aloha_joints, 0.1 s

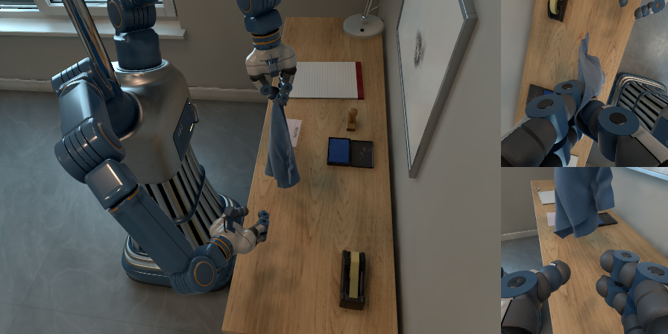R joints 52 53 7 72 42 81 -47, 478 -390 997, 35 87 -35, 93 -37 0, 26, tips 0 -25 116, 15 24 118, -15 23 117. L joints -37 52 4 58 -16 68 62, 521 -183 1203, 16 -23 -96, -94 -32 -8, 0, tips 0 4 116, 17 -8 120, -17 -8 120. Torso joints 256. Camera 632 -872 1811, -17 60 -78, 98 17 -9
[-0.641, 0.910, 0.076, 1.015, -0.273, 1.181, 1.078, 0.00, 0.000, 0.004, 0.116, 0.017, -0.008, 0.120, -0.017, -0.008, 0.120, 0.914, 0.922, 0.121, 1.253, 0.737, 1.417, -0.816, 0.23, 0.000, -0.025, 0.116, 0.015, 0.024, 0.118, -0.015, 0.023, 0.117, 0.256]

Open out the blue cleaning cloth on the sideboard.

[-0.639, 0.912, 0.079, 1.012, -0.273, 1.184, 1.068, 0.00, 0.000, -0.008, 0.108, 0.015, 0.001, 0.115, -0.016, 0.001, 0.115, 0.910, 0.921, 0.121, 1.250, 0.736, 1.419, -0.812, 0.23, 0.000, -0.026, 0.116, 0.015, 0.024, 0.118, -0.015, 0.023, 0.117, 0.256]
